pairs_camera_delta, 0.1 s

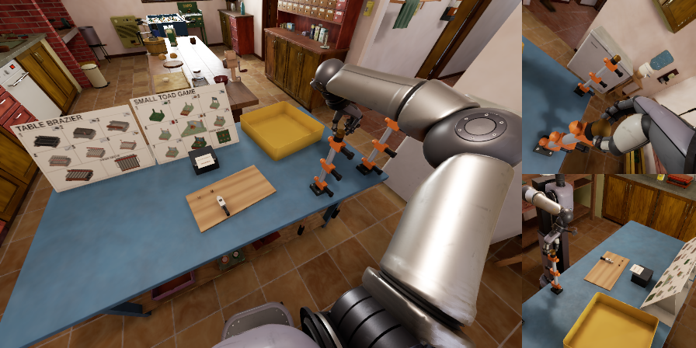R 261 -139 568, 0 66 75, 99 -10 8, 27, tips 11 20 105, 21 59 106, 5 59 105, -8 35 47. Base. Head -15 49. Camera 658, 0 -66 -75

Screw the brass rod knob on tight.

position x=+0 y=+0 z=-1 rotation rx=-0.1 ry=+0.1 rz=+0.2 grip=+6 thumb thumb_x=+1 thumb_y=-3 thumb_z=+0 index index_x=+0 index_y=+5 index_z=+0 middle middle_x=+0 middle_y=+4 middle_z=+0 ring ring_x=+0 ring_y=+0 ring_z=+0 | base forward=+0 left=+0 turn_left=+0.0
